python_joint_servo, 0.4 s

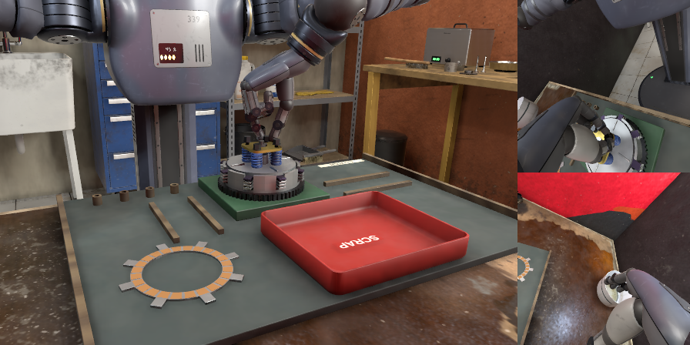R joints 107 70 -69 118 -103 106 -117, 461 -345 297, 0 0 -100, 92 -39 0, 96, tips 15 -12 123, 21 106 124, 4 106 125, -13 107 122, -28 104 102. L joints 106 35 -108 101 136 -63 -71, 429 57 108, 0 1 -100, 54 84 1, 0, tips 16 -36 124, 16 -57 126, 7 -44 64, -10 -41 57, -22 -41 52. Torso joints 530. Camera 1061 -232 268, -87 38 -31, 40 92 2
right.servo_j([1.873, 1.225, -1.210, 2.058, -1.795, 1.849, -2.040])
right.gripper.move(0.096)
right.move_thumb(0.015, -0.012, 0.123)
right.move_index(0.021, 0.106, 0.124)
right.move_middle(0.004, 0.106, 0.125)
right.move_ring(-0.013, 0.107, 0.122)
right.move_little(-0.028, 0.104, 0.102)
left.servo_j([1.841, 0.610, -1.885, 1.767, 2.374, -1.106, -1.245])
left.gripper.move(0.000)
left.move_thumb(0.016, -0.036, 0.124)
left.move_index(0.016, -0.057, 0.126)
left.move_middle(0.007, -0.044, 0.064)
left.move_ring(-0.010, -0.041, 0.057)
left.move_little(-0.022, -0.041, 0.052)
torso.move(0.530)

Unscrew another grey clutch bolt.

right.servo_j([1.872, 1.224, -1.211, 2.057, -1.797, 1.848, -2.040])
left.servo_j([2.106, 0.691, -2.173, 2.059, 2.086, -0.564, -0.391])
left.move_thumb(0.018, -0.051, 0.119)
left.move_index(0.019, -0.043, 0.121)
left.move_middle(0.007, -0.045, 0.063)
left.move_ring(-0.010, -0.044, 0.056)
left.move_little(-0.021, -0.042, 0.051)
